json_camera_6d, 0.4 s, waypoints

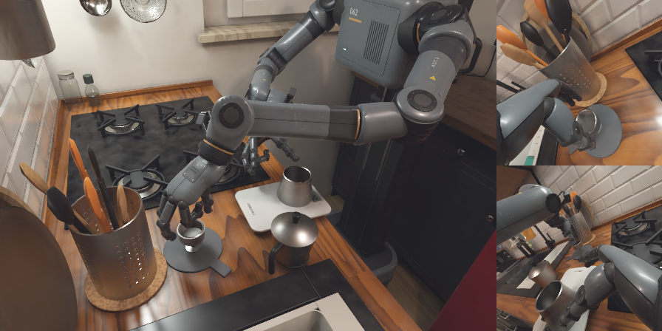R 64 -8 804, 36 82 -44, -91 22 -34, 96, tips 17 -13 122, 29 106 123, 6 107 125, -13 40 67. L -117 104 630, -2 81 59, 72 -40 57, 76, tips 17 0 124, 28 -93 125, 6 -93 125, -13 -40 67. Camera 536, 2 -81 -58
{"right": {"position": [0.064, -0.008, 0.804], "rotation": [0.186, -0.525, -0.830, -0.914, 0.217, -0.342], "gripper": 0.096, "thumb": [0.017, -0.013, 0.122], "index": [0.029, 0.106, 0.123], "middle": [0.006, 0.107, 0.125], "ring": [-0.013, 0.040, 0.067]}, "left": {"position": [-0.117, 0.104, 0.630], "rotation": [-0.696, -0.434, 0.572, 0.718, -0.397, 0.572], "gripper": 0.076, "thumb": [0.017, 0.000, 0.124], "index": [0.028, -0.093, 0.125], "middle": [0.006, -0.093, 0.125], "ring": [-0.013, -0.040, 0.067]}}

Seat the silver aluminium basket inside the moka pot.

{"right": {"position": [0.101, 0.019, 0.800], "rotation": [0.191, -0.526, -0.828, -0.909, 0.223, -0.352], "gripper": 0.096, "thumb": [0.017, -0.013, 0.122], "index": [0.029, 0.106, 0.124], "middle": [0.006, 0.107, 0.125], "ring": [-0.013, 0.040, 0.067]}, "left": {"position": [-0.117, 0.124, 0.645], "rotation": [-0.696, -0.434, 0.572, 0.718, -0.396, 0.573], "gripper": 0.046, "thumb": [0.017, -0.015, 0.124], "index": [0.026, -0.077, 0.125], "middle": [0.006, -0.073, 0.125], "ring": [-0.013, -0.040, 0.067]}}
